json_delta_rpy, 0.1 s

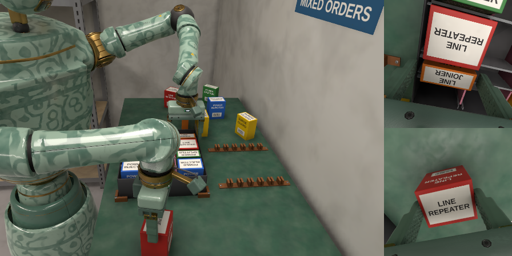R 617 -60 82, 0 0 -100, 45 -89 1, 71. L 464 263 86, 0 0 -100, -76 -65 0, 86. Base. Camera 892 -378 558, -46 74 -49, 83 55 5

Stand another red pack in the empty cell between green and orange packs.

{"right": {"position": {"x": -0.4, "y": 0.0, "z": 0.6}, "grip": 0.59}, "left": {"position": {"x": -0.1, "y": -0.3, "z": 0.6}}}
